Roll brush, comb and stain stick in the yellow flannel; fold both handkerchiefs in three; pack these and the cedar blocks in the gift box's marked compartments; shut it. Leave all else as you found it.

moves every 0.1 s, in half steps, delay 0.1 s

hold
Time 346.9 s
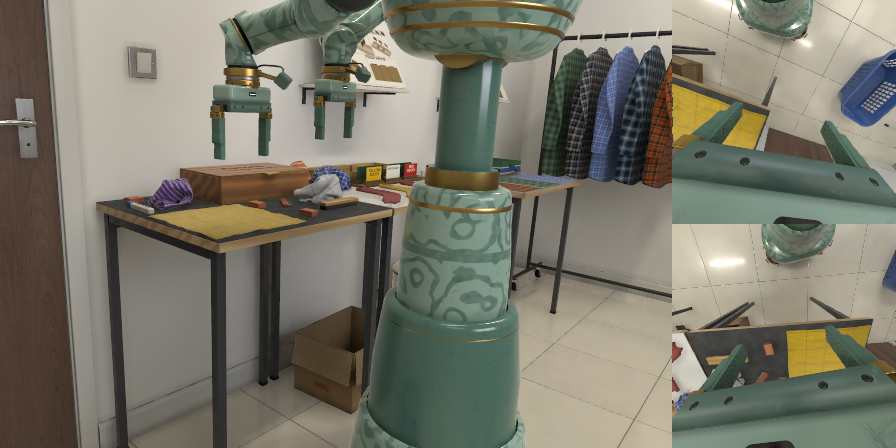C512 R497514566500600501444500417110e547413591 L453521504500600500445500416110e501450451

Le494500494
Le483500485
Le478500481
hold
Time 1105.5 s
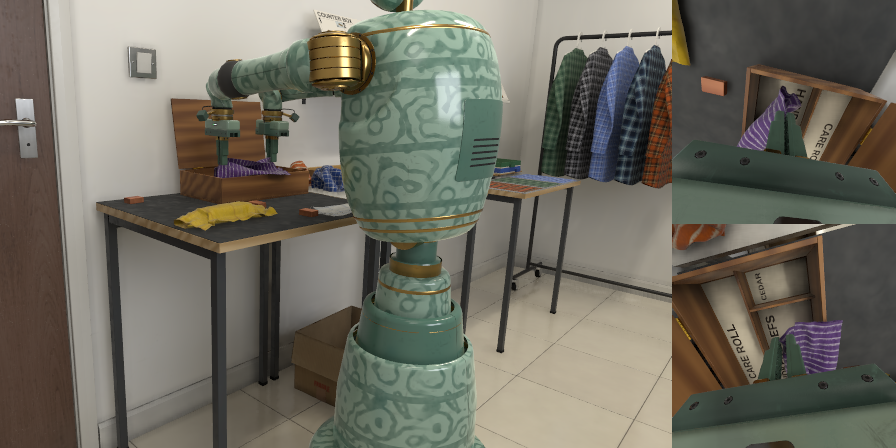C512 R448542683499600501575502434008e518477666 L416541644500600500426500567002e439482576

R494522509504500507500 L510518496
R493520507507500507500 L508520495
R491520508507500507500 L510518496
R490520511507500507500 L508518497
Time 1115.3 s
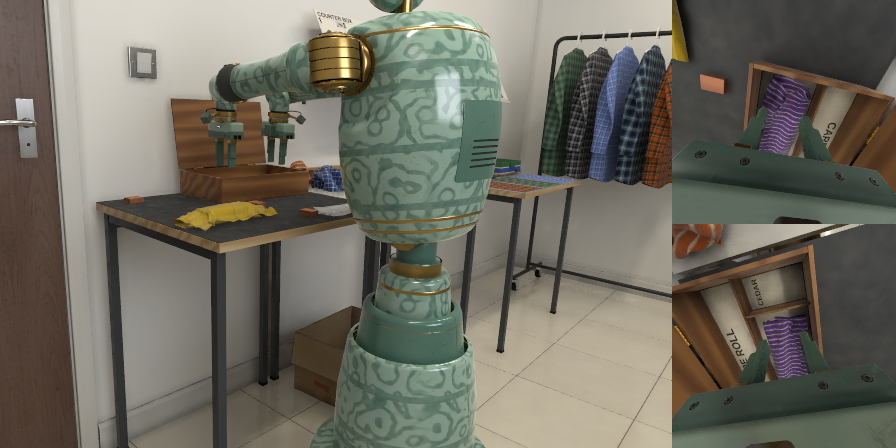C512 R452542682495600504574506433042e525476673 L418541645499600501425498567044e438485575

R518478495500500500500 L515480493505500504500
R512484497 L511486495504500502500
R506492498 L507492496
hold
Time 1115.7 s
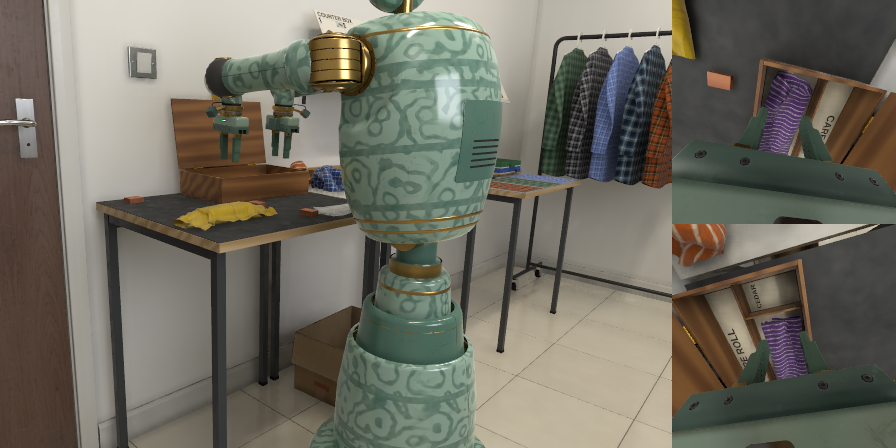C512 R455537681495600504574506433042e530473676 L421537643495600505426493566044e433482569

hold
hold
R496508500503500501465 L498506504500500500462
R489516502 L493516507
R483524503 L489526512501500502500
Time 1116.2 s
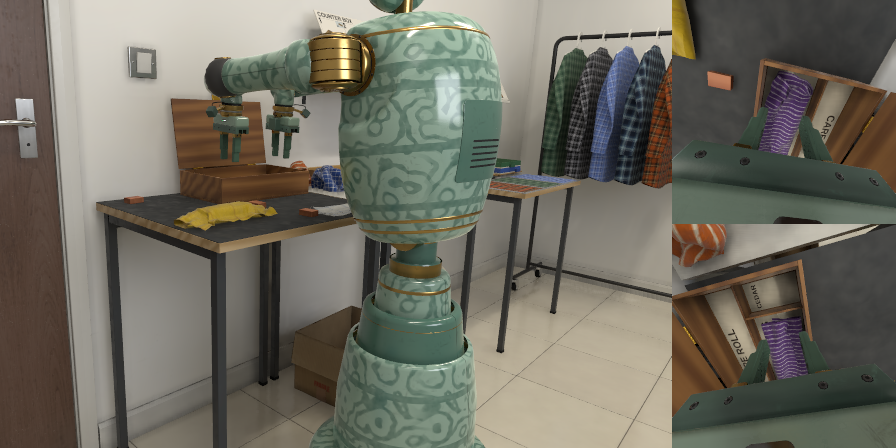C512 R455538682495600505574507433037e529473676 L421538644495600504426494567040e433482570

R477530505 L485532514
R474534504501500502500 L484532515
R476534503 L484532515501500502500
R476534503501500502500 L485534517
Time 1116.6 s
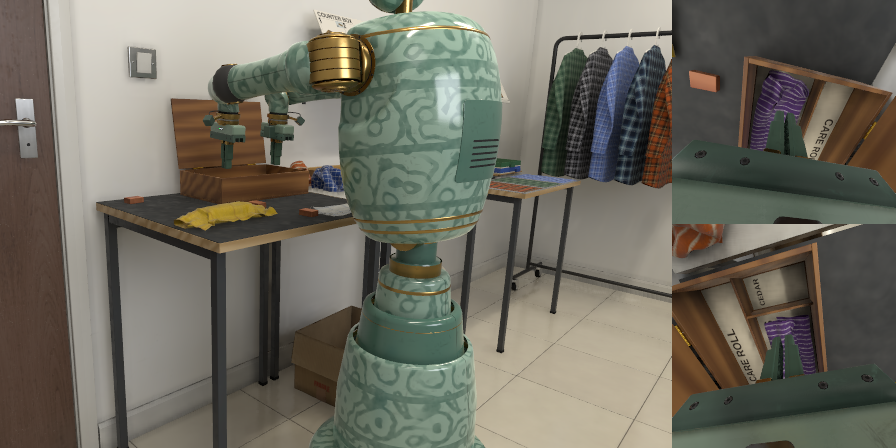C512 R450545683495600505574507433004e524478672 L417544647495600505426493566003e437485574

R476534503 L485534517
R481536503501500502500 L489536512501500502500
R486538504 L493538507
R492540503 L497540502
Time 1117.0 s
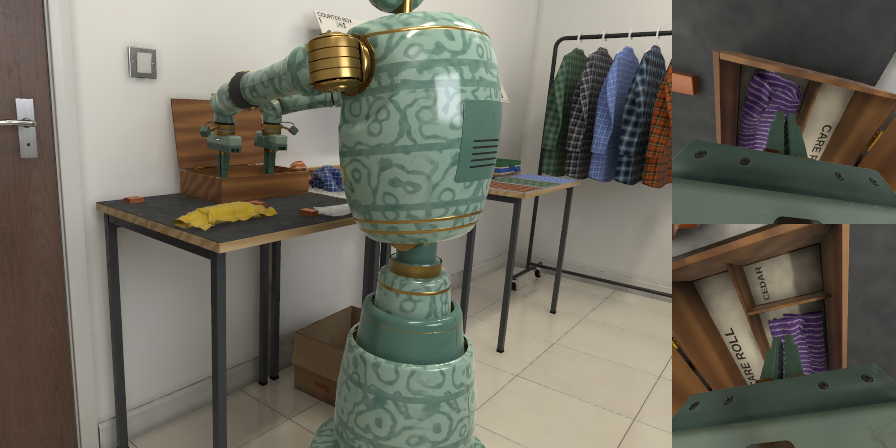C512 R445553683494600505574508433004e518484665 L414553650495600505426493567003e445489581

R497540499 L502540499501500502500
R499536498 L502534499
R502530499 L502528499
R502522499 L503522498
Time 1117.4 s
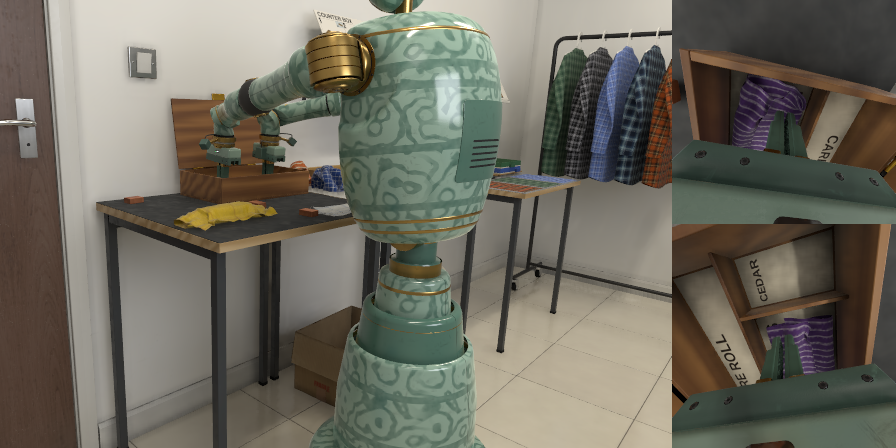C512 R444562684494600505574508433004e514490659 L414561650494600505426492566003e450492585

R500516500 L503514498e513504506
R500508500 L501506497
hold
R502498499501500502497
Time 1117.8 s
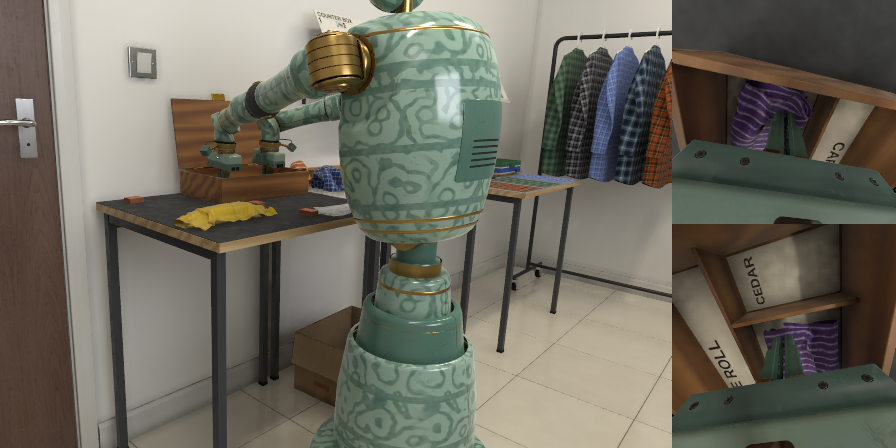C512 R444566684494600505574508433004e513492656 L414565650494600505426492566003e454493586

hold
R500498500500500500507
hold
hold
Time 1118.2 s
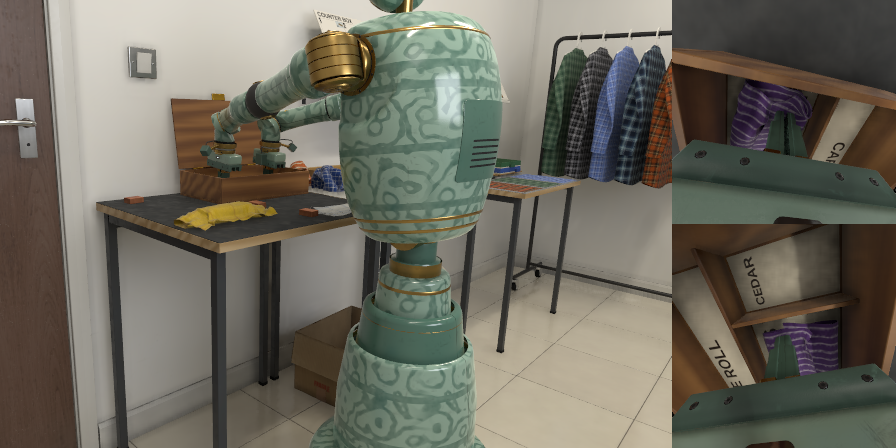C512 R444566684493600506574509433004e514492657 L414565650494600505426492566003e454493586

hold
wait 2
L500500500
R502500499
L502500499
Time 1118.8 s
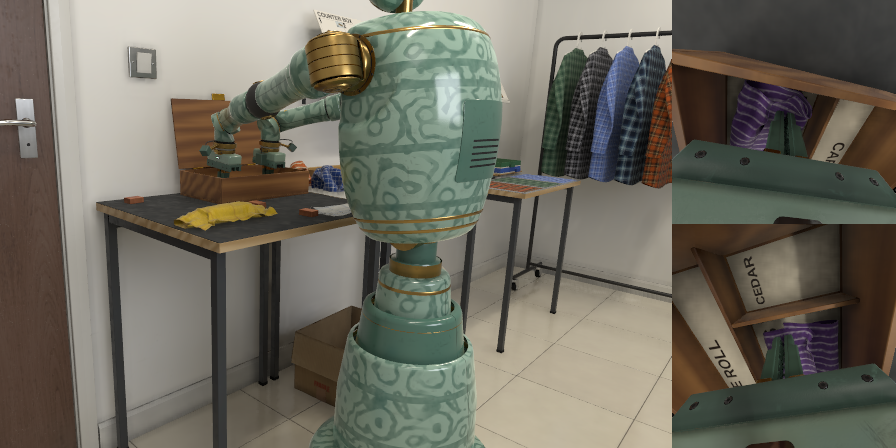C512 R444566684493600506574509433004e514492657 L414565650494600506426492566003e454493587

R500500500 L502502499
R500502500
hold
R503500498 L502502499
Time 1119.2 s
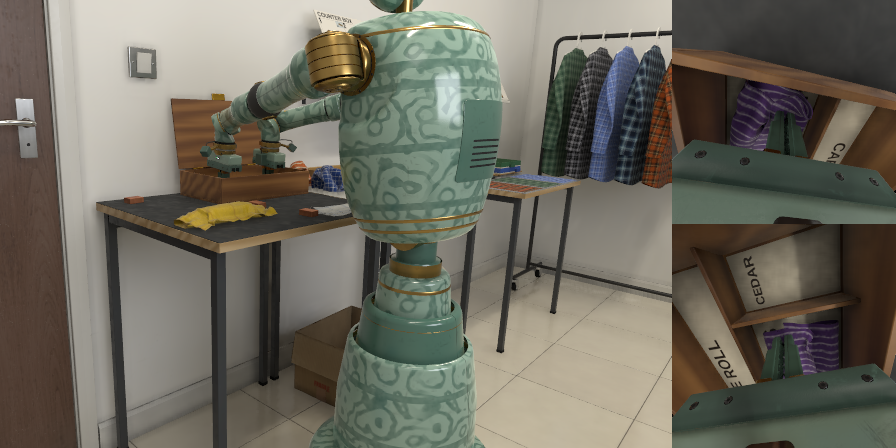C512 R444566684494600506574509433004e513492656 L414566650494600506426492566003e455493587

R504500495 L503502498
R507500493 L506500494
R511500491 L510502489
R511500488 L510502486
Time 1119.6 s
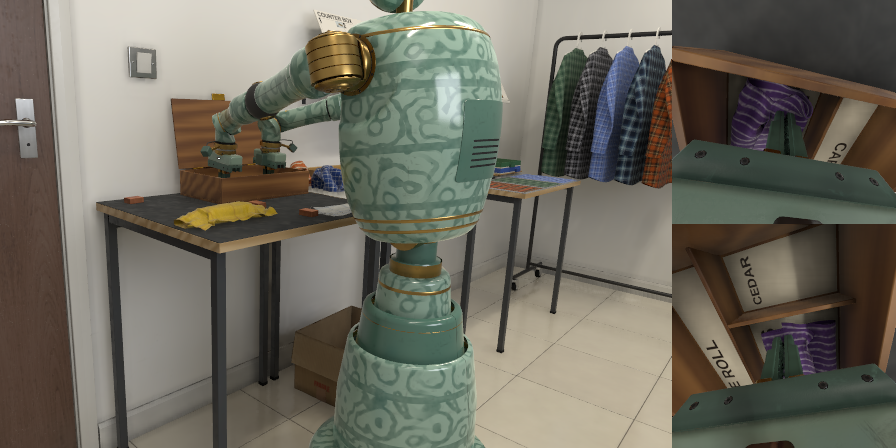C512 R445566683493600506574509433004e515492659 L415566650494600505426492566003e451494584

R514502489 L512502485
R514502491 L513502487
R511500491 L510502489
R507500493 L506502491
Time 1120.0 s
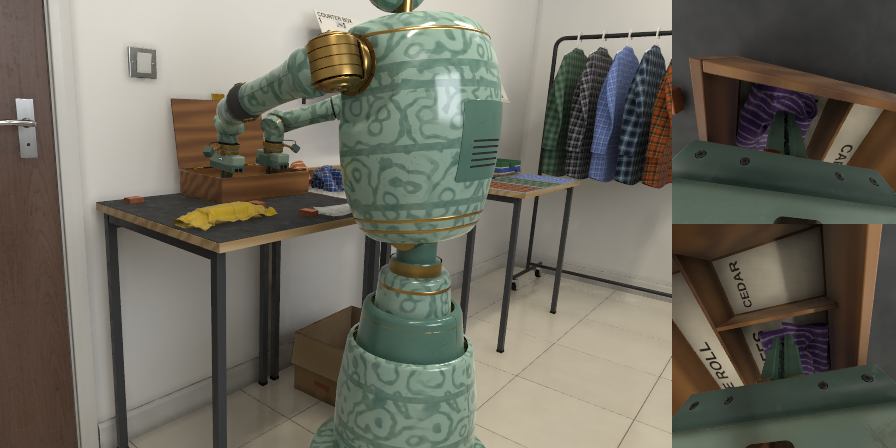C512 R447566681493600506574509433004e519491665 L417566647493600506426491566003e443495577

hold
hold
hold
R502490499 L502492499
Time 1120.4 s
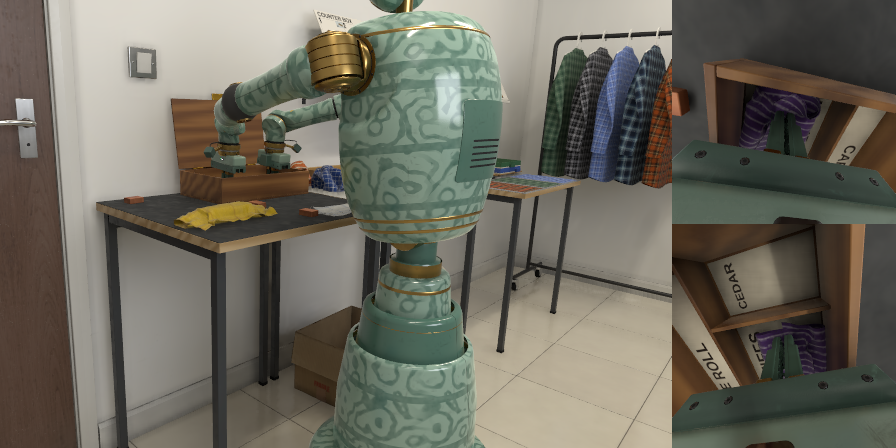C512 R448566680493600506574509433004e520490666 L418566646494600506426492566003e441496575

R502478499 L502480499
R502462499 L500464500
R502454499500498500500 L502456499
R503468501 L502470499
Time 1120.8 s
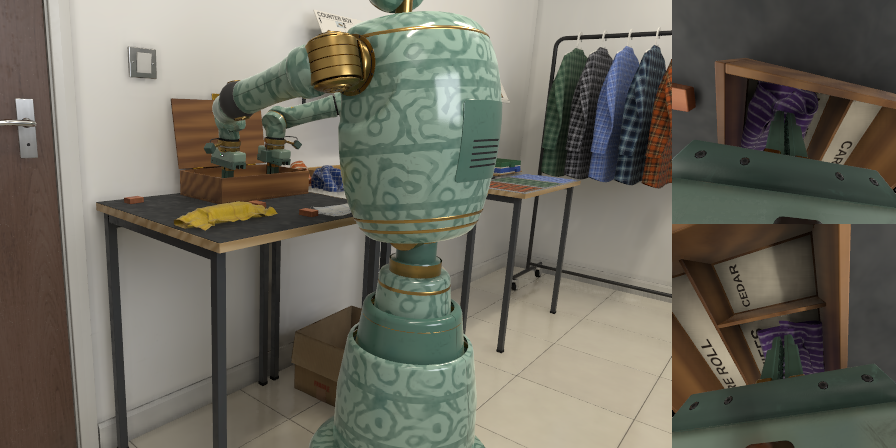C512 R448562680493600506574509433004e522488668 L418562646494600505426492566003e439494574

R502490499499500498500 L500490500
hold
hold
R504478500500500500540 L503478498502500499540
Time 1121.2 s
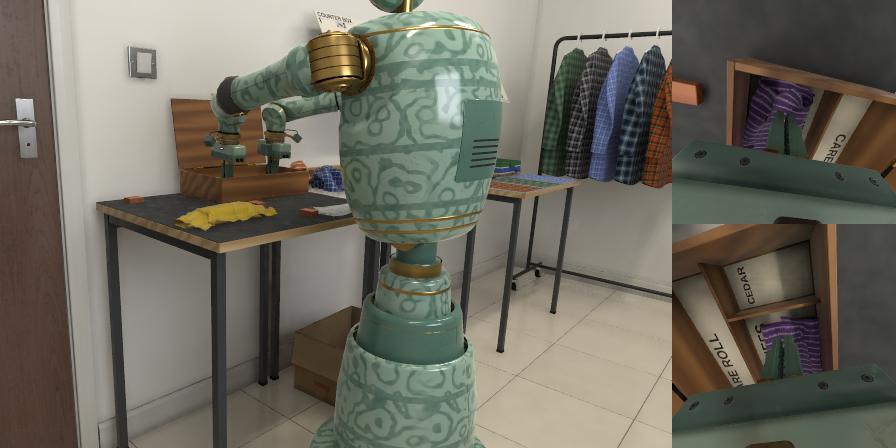C512 R448558680494600505574508433004e522485669 L418558646494600505426492566003e438492573

R507456500500500500540 L506456498502500499540
R510446501500500500540 L505448497500500500539
R512448500500500500510 L507452496
R514450500 L508452495
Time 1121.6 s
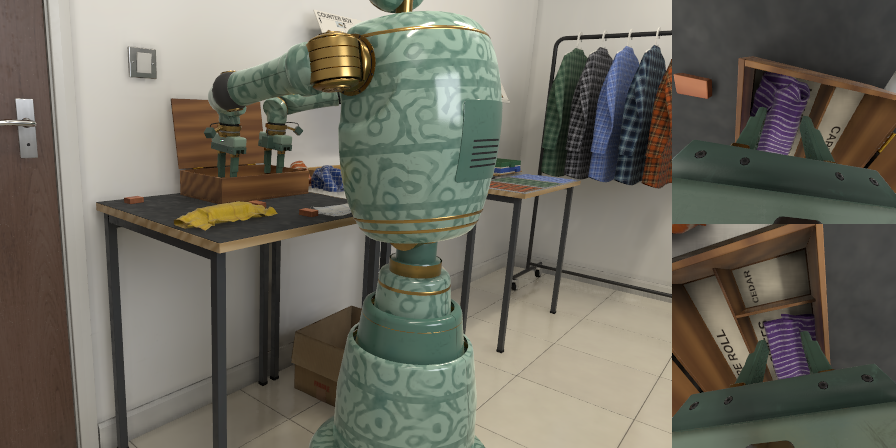C512 R450550680494600505574508433048e524481671 L419551646494600506426491566050e436489572

R521454499 L512454493
R524464497499500498500 L517460489499500498500
R527472497 L519470488
R522480498499500498500 L515480490499500498500
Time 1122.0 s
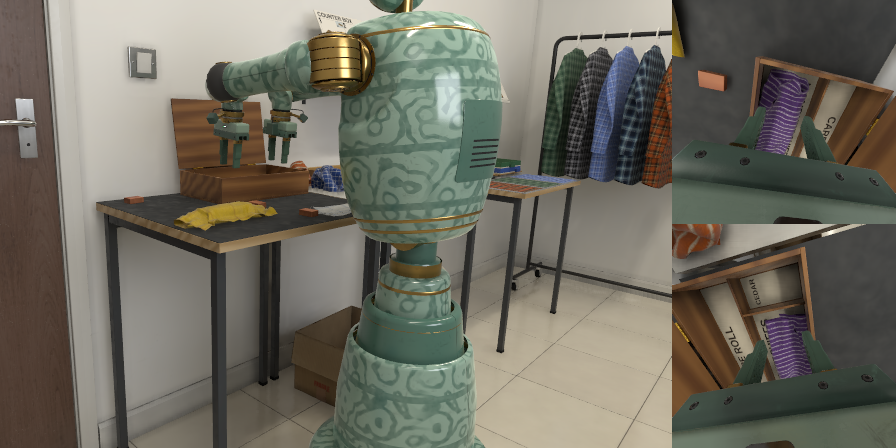C512 R453541680494600505574508433049e528474676 L421541644494600506426492567050e433484569

R515486498 L512486493
R510494496499500498500 L506492494499500498500
hold
hold
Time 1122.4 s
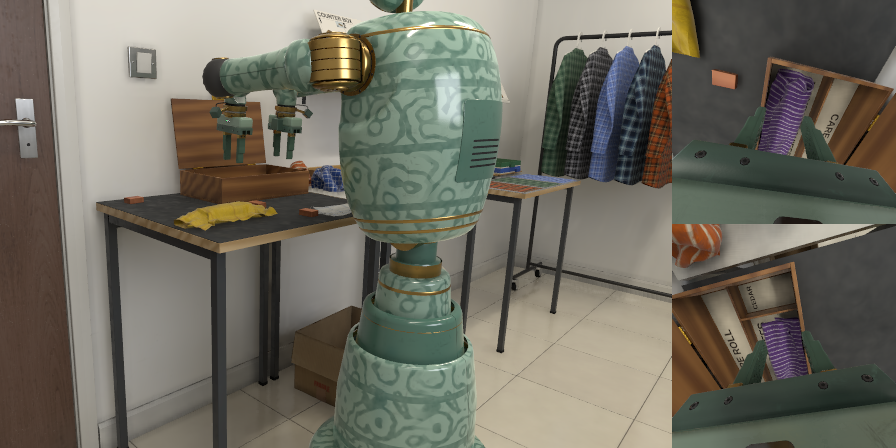C512 R457538680495600505574507433049e532472678 L424538642495600505426493567050e432482567

hold
R494506502499500498500 L498506504497500499504
R486512500 L493514507496500498500
R478520499496500498500 L489524512497500495500
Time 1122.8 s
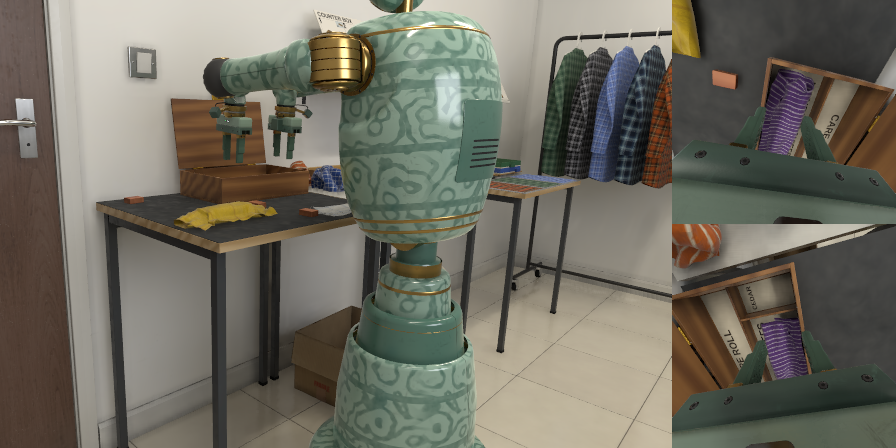C512 R457538680496600504574506433049e531472677 L423538643496600504426494567050e433482569

R472526501495500496500 L485528514497500495500
R472532501497500495500 L488532510495500496500
R478536499498500497500 L492536505
R487538499 L495538503
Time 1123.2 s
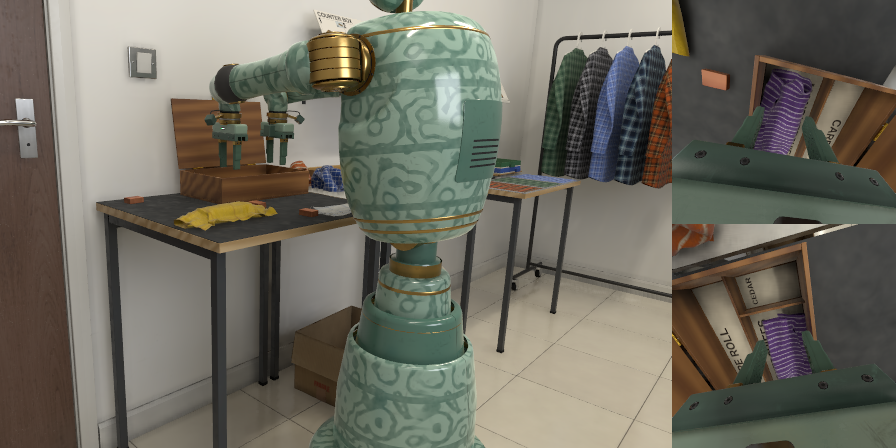C512 R451544680499600501574501433049e523477671 L420544645500600501426499567054e438485575

R494540499 L498538501
R500542500 L503540501500500500500
R500542500 L500540500
R500542500 L502540499
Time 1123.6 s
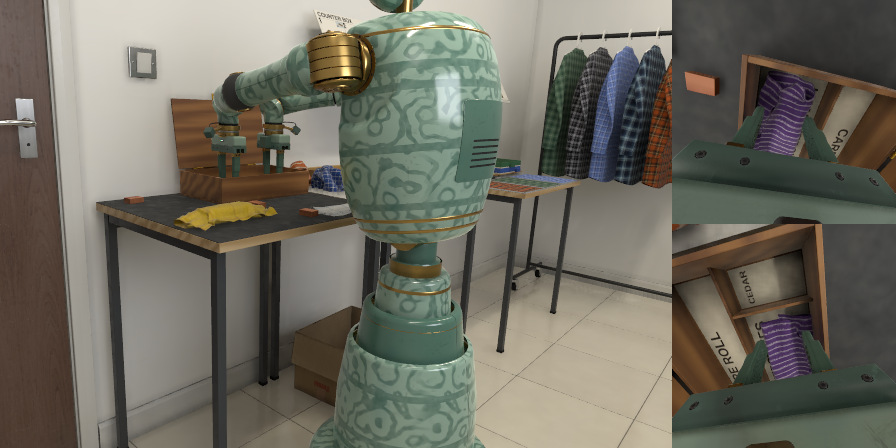C512 R449553680500600501574501433049e519483667 L420553646500600500426500567054e441490577

R502540499 L502538499
R502536496 L502534499
R502530499 L502528499
R502522499 L503520498
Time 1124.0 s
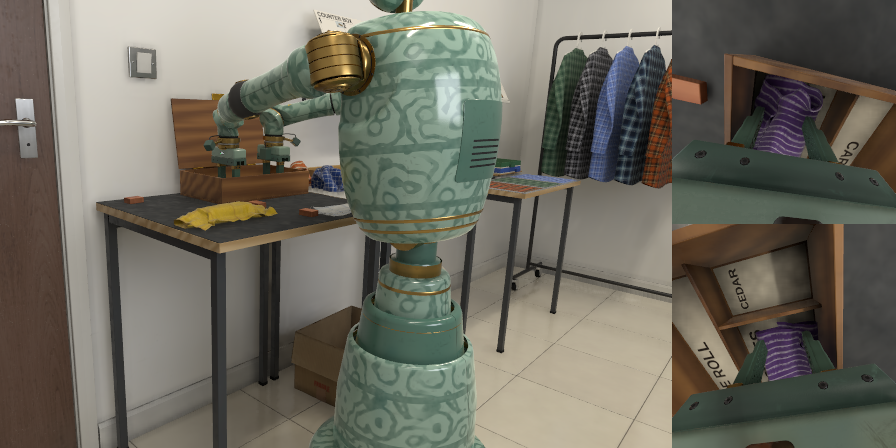C512 R449562680500600501574501433049e518488664 L420562646500600500425500567054e445494579

R501514497 L501514497
R501508497
L500502500
hold
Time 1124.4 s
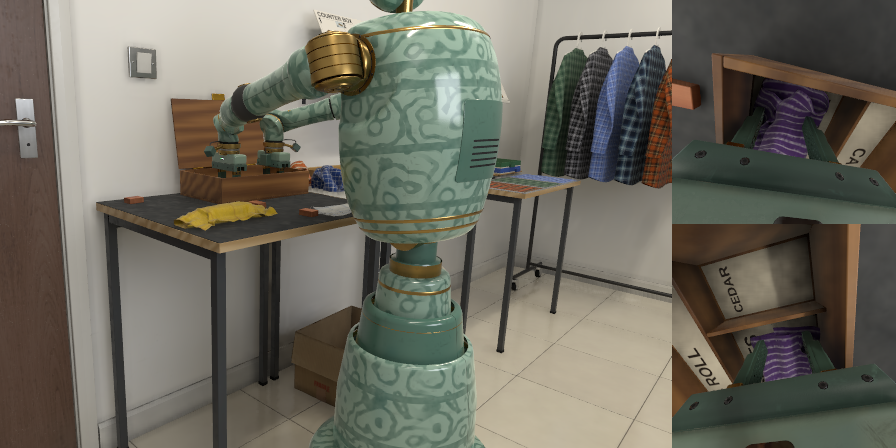C512 R450566680499600501574501433049e518491663 L420566646500600500425500567054e446496580

L502500499
hold
hold
hold
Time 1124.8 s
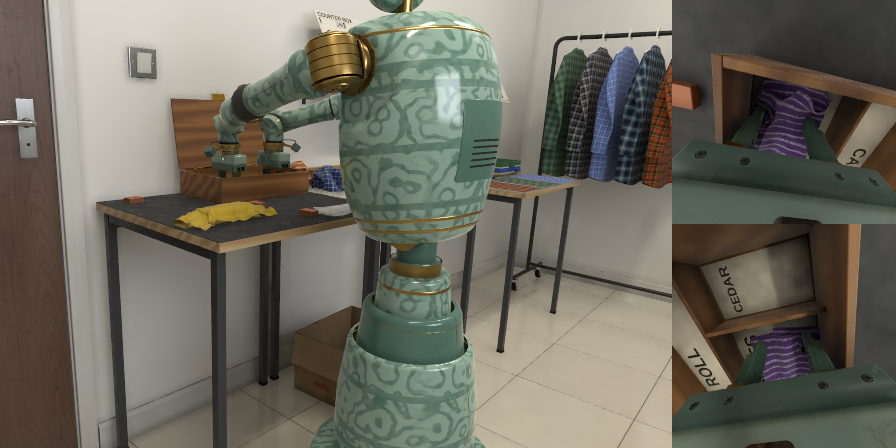C512 R450566680499600501574501433049e518491663 L420566646500600500425500567054e446496580

L500500500
R500502500 L500502500
hold
R502502499
L500502500
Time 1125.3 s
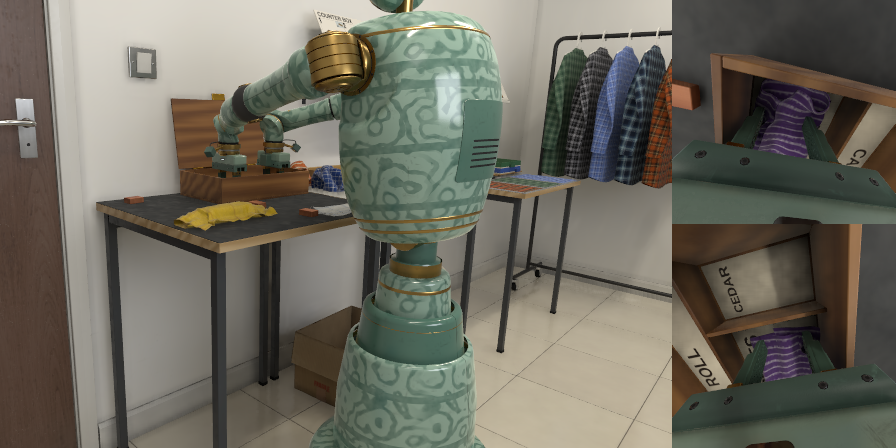C512 R450566680499600501574501433050e517491662 L420566646500600500425500567054e446496580

hold
L500502500
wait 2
R500502500500500500490 L500502500500500500490
R500504500500500500490 L500504500
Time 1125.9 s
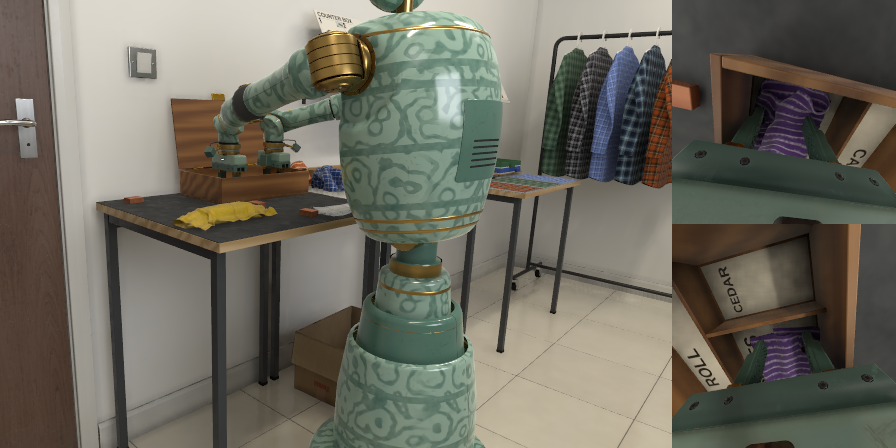C512 R450566680499600501574501433049e518491663 L420566646500600500425500567054e446496580

R500504500500500500497
R500502500 L500502500
hold
R500504500 L500504500
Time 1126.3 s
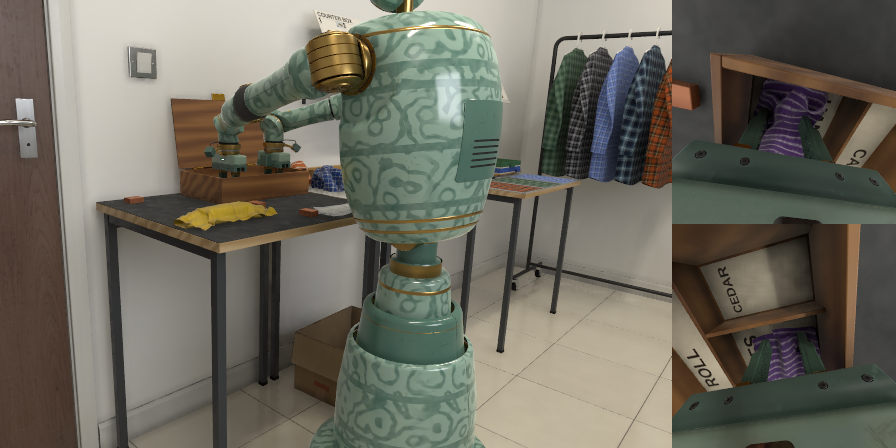C512 R450566679500600501574501433037e517491662 L420566646500600500425500567044e447496580

hold
hold
L500502500
R500502500
L500504500
hold
R500504500
L500502500
hold
L500504500
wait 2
R500502500
hold
R500504500
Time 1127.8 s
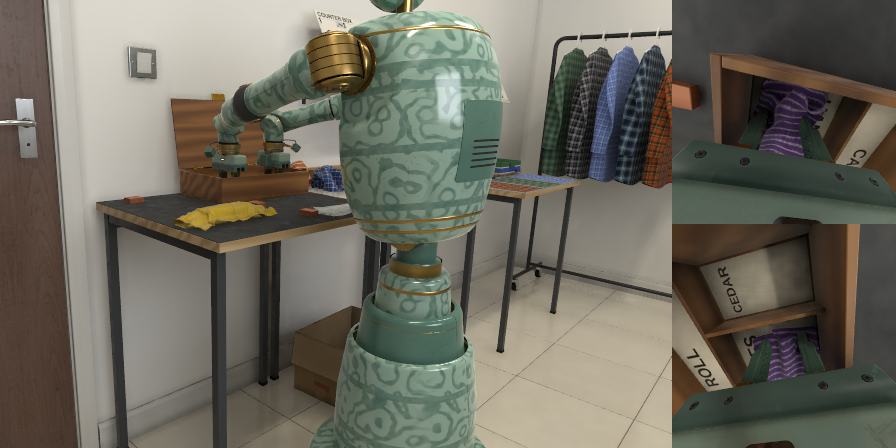C512 R450566679500600501574501433037e517491662 L420566646500600500425500567044e447496580

L500502500
hold
hold
L500504500
hold
hold
hold
hold
hold
L500502500
hold
L500504500
hold
hold
hold
hold
hold
L500502500
hold
L500504500
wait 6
L500502500
hold
L500504500
hold
hold
R500504500500500500490 L500504500500500500490
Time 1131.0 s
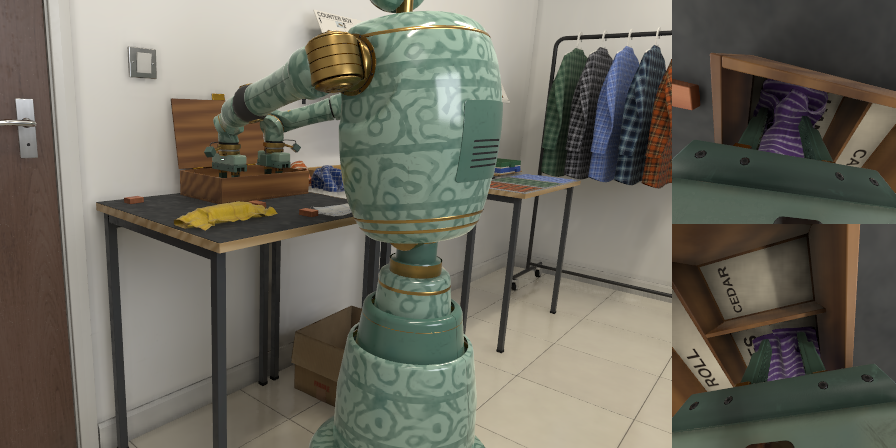C512 R450566679500600501574501433037e517491662 L420566646500600500425500567044e447496580

R500504500500500500490
R500504500500500500497 L500504500500500500497
hold
L500502500
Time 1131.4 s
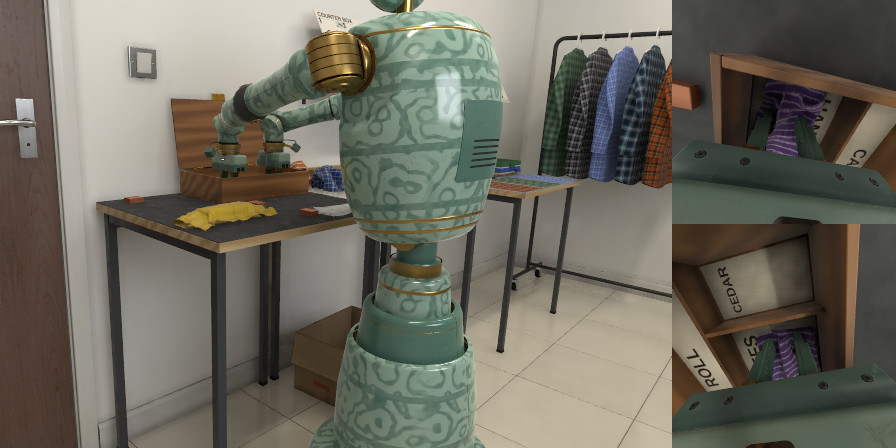C512 R450566679500600501574501433023e517491662 L420566646500600500425500566032e447496580

hold
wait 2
R501492502501500502500 L500492500501500502503
R501480502 L502480499
R500464500 L501464497
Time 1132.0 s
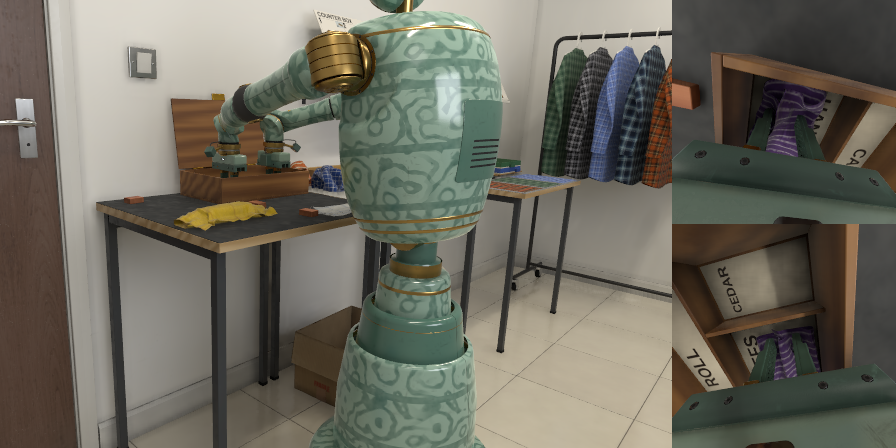C512 R450566680499600501574501433023e518491663 L420566646500600500425500566033e446496579

R503452498501500502500 L501454497
R506446498 L501450497
R507452500 L502454499
R504472500 L501472497
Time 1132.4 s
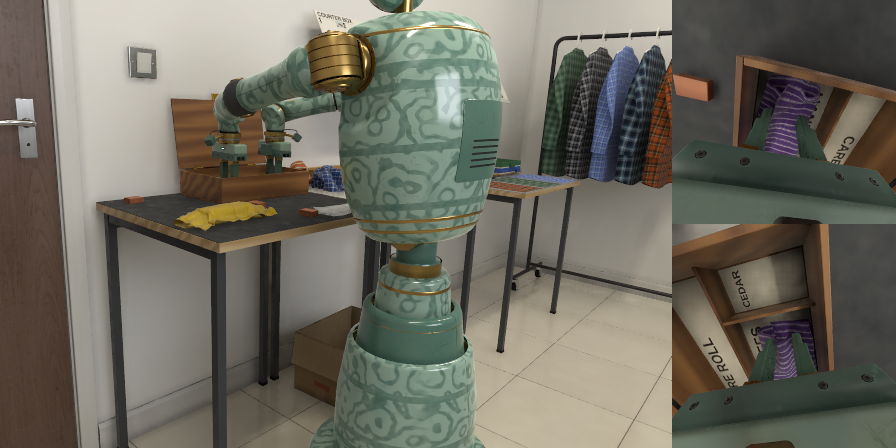C512 R450556680498600502574502433023e521484668 L420556645499600501425499567035e441492576

hold
hold
hold
R502478499500498500526 L502478499500502500515
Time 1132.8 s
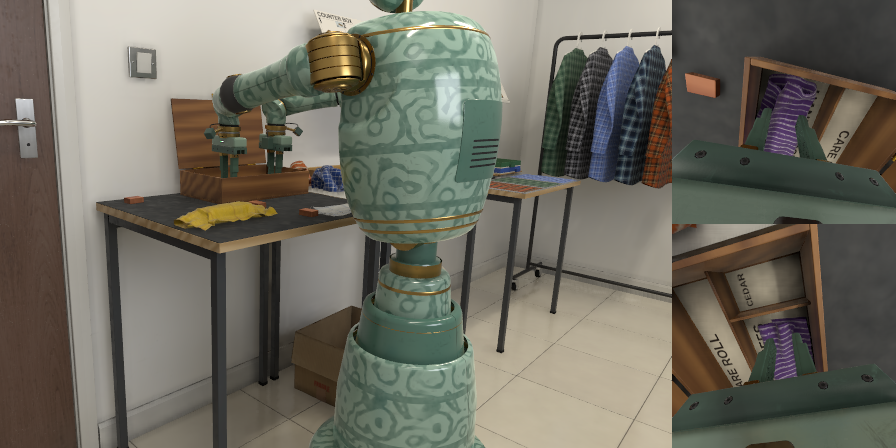C512 R450553680498600501574502433023e522482669 L420553645499600501425499567035e440491575

R506456498 L502458496
R512448500 L505450492501500502500
R517452501501502502500 L506454491
R522462501502502503500 L512460493504500502500
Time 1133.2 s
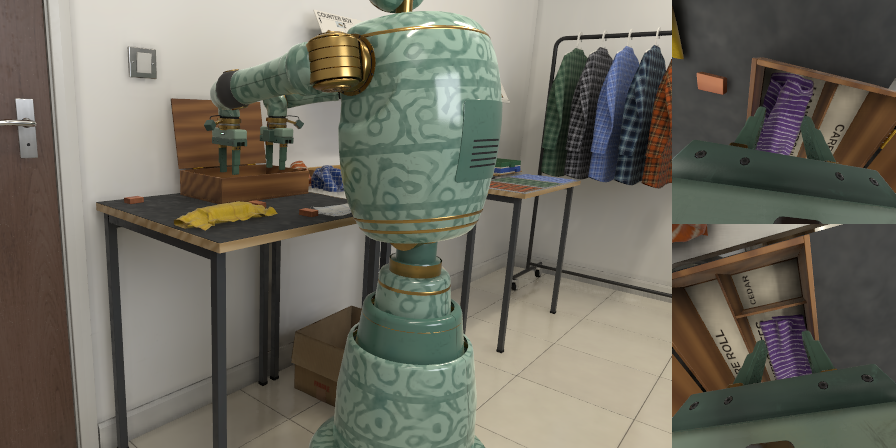C512 R452545680498600502575502434049e524477672 L420546644499600501426498567050e437488573

R523472500505500504500 L515470490506500506500
R521480499505498504500 L514478491504500507500
R514484500502500503500 L510484494502500503500e489484486
R507492500 L505492497e495490492
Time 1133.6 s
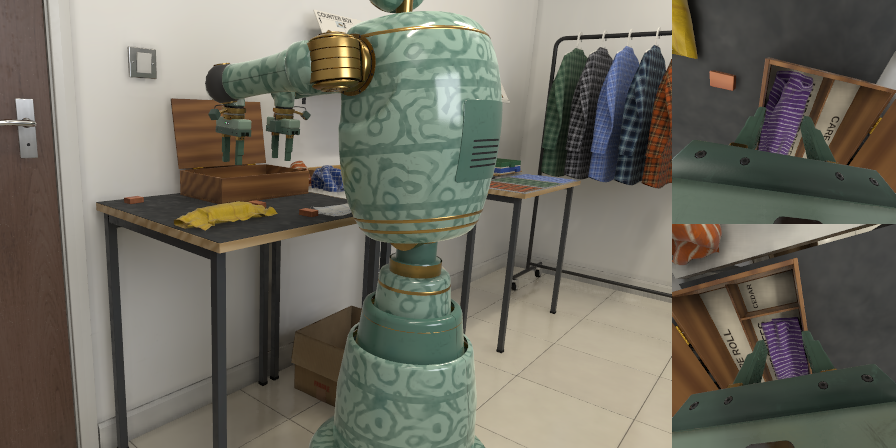C512 R456539680495600505575507434049e531473677 L423539643495600504426493567050e433485568

R502498499500500500500 L501498497500500500500
hold
hold
R516498492500500500486 L516498492500500500486
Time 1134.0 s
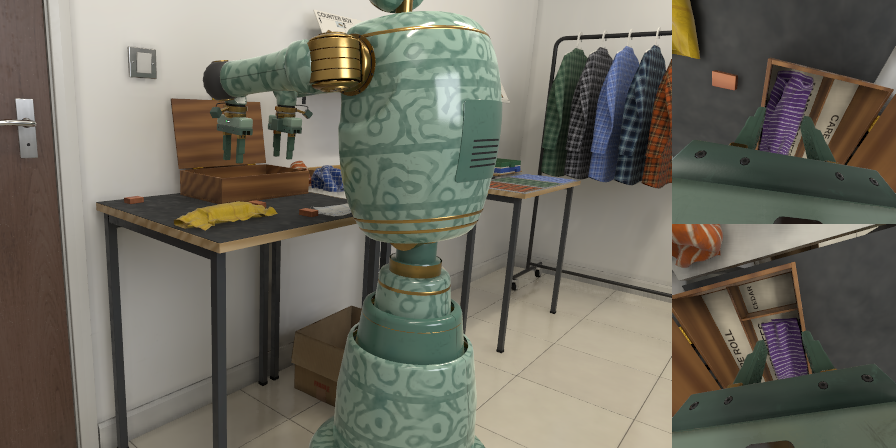C512 R457538680494600505574508434049e532472678 L423538642494600505426493567050e432483568

R533498481499500498500 L534498483499500498500
R552498470 L552498474498500497500
R564500462498500497500 L566500466498500497500
R570504461495500496500 L572504464498500497500
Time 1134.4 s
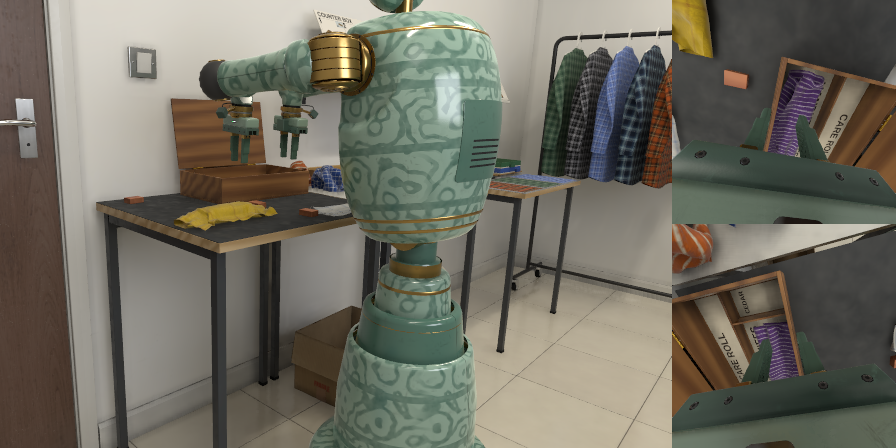C512 R463538676495600505574507434035e538471682 L430538639495600504426494567036e430483565

R571506462 L573506466498500497500
R572510464498500497500 L574510468495500496500
R573514466497500495500 L575514469495500496500
R571518467 L575516472497500495500
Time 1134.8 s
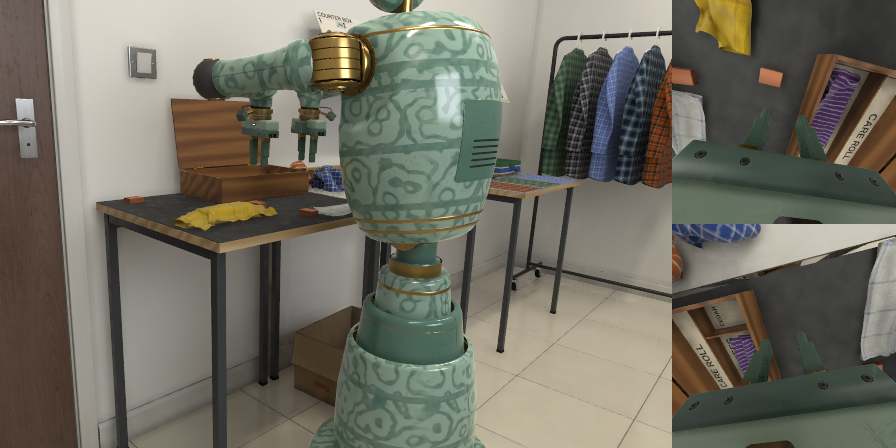C512 R478539668496600503574505433035e549471687 L446539632497600502426496567036e428483561

R572520469496500498500 L575518472497500495500
R572520469498500497500 L575518472
R572518469497500495500 L575518472496500498500
R571520470 L572520471495500496500
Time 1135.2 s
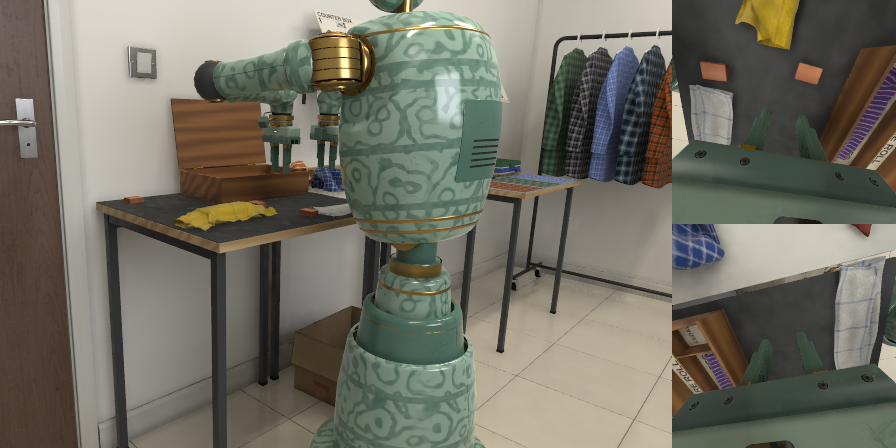C512 R494543662498600501575502433035e560473690 L462544626499600501426499567036e429485562

R569522471498500497500 L570522472497500495500
R566528470498500497500 L568528473498500497500
R562534471 L565534476
R551536475e527512502 L554536478
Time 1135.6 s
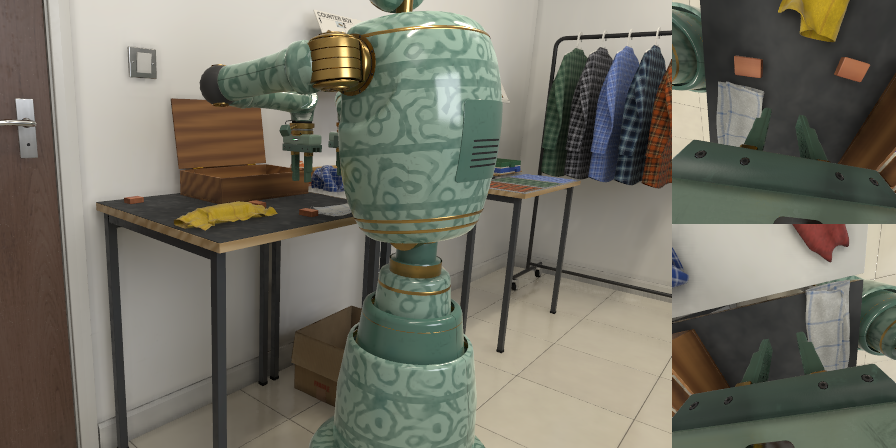C512 R509549655501600500575499433035e570477692 L478549620502600498425502567036e431487565

R539534480e523512502 L543534482
R526526486 L529528486
R520520490 L521520492
R511510495 L511510495
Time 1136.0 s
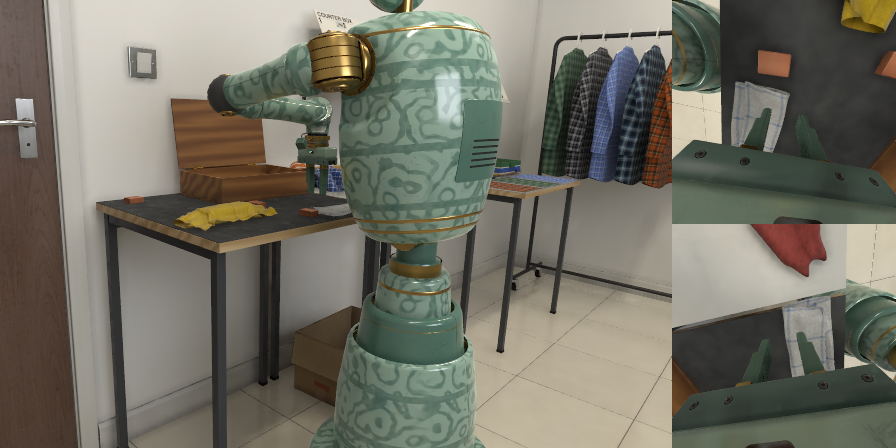C512 R518556651501600500575499433035e575480692 L488556616502600498426503567036e434492568

hold
hold
hold
hold
R505512497498500501504 L502510496499500498504
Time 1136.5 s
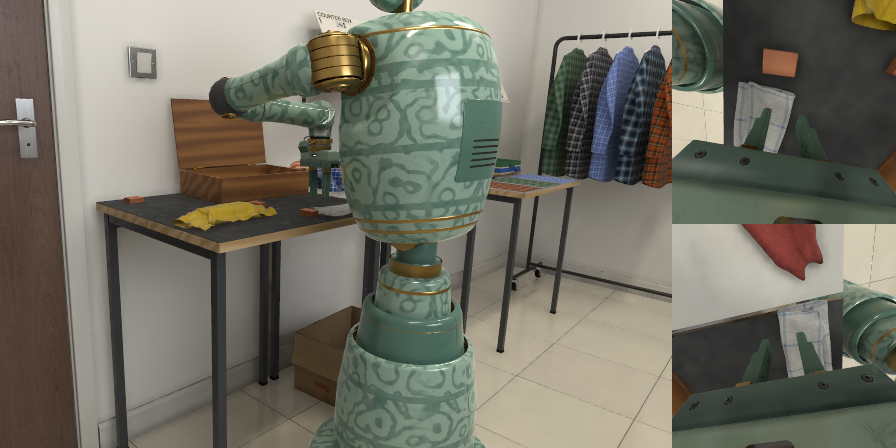C512 R520558650501600500575499433035e575481692 L489558616502600498426503567036e435493569

R511524495 L503522493
R511528495 L503528493
R508528497 L502526496
R503528498 L501526497
